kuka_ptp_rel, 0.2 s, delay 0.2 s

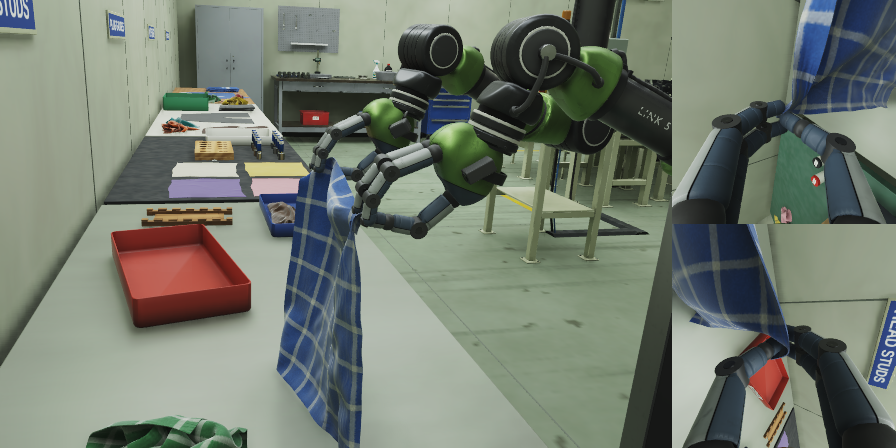R joints -15 -7 123 -2 -95 13, 547 -129 1148, 87 4 -49, 50 -3 87, 0, tips 0 -7 146, 12 2 146, -12 3 148. L joints -13 -8 124 -1 -95 12, 544 139 1148, 87 -5 -50, -50 -4 -87, 0, tips 0 4 142, 12 -7 145, -12 -1 143. Torso joints 840. Base. Camera 707 726 1316, -20 -94 -29, -98 20 4

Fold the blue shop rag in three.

R: PTP_REL {A1 -0.62, A2 -0.20, A3 0.70, A4 -0.97, A5 -0.75, A6 0.77}
L: PTP_REL {A1 0.28, A2 -0.47, A3 0.87, A4 0.08, A5 -0.46, A6 -0.57}
